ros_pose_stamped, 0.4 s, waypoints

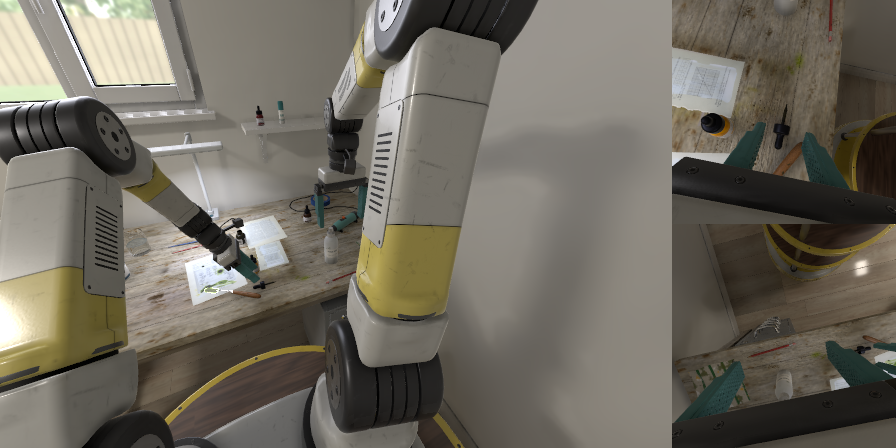R 480 -288 310, 0 0 -100, 0 100 0, 110. L 619 -34 82, -1 -46 -89, -100 3 0, 51. Camera -54 -37 663, 77 -34 -54, -40 -92 0
right_pose: {position: {x: 0.4802, y: -0.2884, z: 0.3098}, orientation: {x: 0.000, y: -1.000, z: 0.000, w: 0.001}}
right_gripper: {position: 0.1100}
left_pose: {position: {x: 0.6186, y: -0.0338, z: 0.0822}, orientation: {x: 0.677, y: -0.697, z: 0.164, w: 0.168}}
left_gripper: {position: 0.0507}

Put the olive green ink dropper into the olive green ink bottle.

right_pose: {position: {x: 0.4803, y: -0.2882, z: 0.3097}, orientation: {x: 0.000, y: -1.000, z: 0.000, w: 0.001}}
left_pose: {position: {x: 0.6193, y: -0.0419, z: 0.0588}, orientation: {x: 0.677, y: -0.697, z: 0.164, w: 0.168}}
left_gripper: {position: 0.0367}
